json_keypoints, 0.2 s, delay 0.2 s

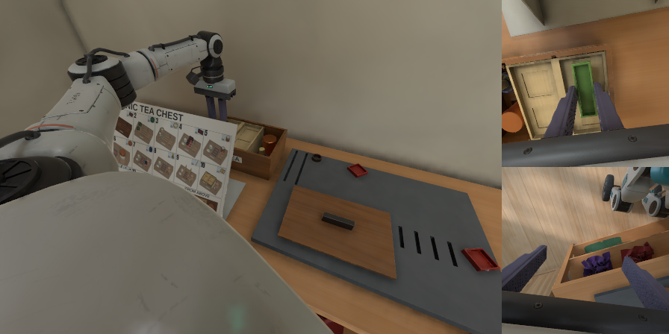R 251 -351 302, 0 0 -100, 0 100 0, 128. L 454 619 133, 0 1 -100, -43 90 1, 29. Base. Head 49 44. Camera 124 62 533, 47 54 -69, 75 -66 0
{"right": {"points": [250.6, -350.9, 421.9, 250.5, -424.8, 301.9, 250.8, -276.8, 301.9]}, "left": {"points": [453.9, 617.8, 252.7, 443.5, 640.8, 132.8, 464.3, 596.5, 132.5]}, "base": [0.0, 0.0, 0.000], "head": [0.855, 0.766]}

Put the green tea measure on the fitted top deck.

{"right": {"points": [250.6, -350.8, 421.8, 250.6, -424.8, 301.8, 250.8, -276.8, 301.8]}, "left": {"points": [453.1, 618.1, 243.8, 450.2, 627.8, 123.7, 458.6, 609.2, 123.8]}}
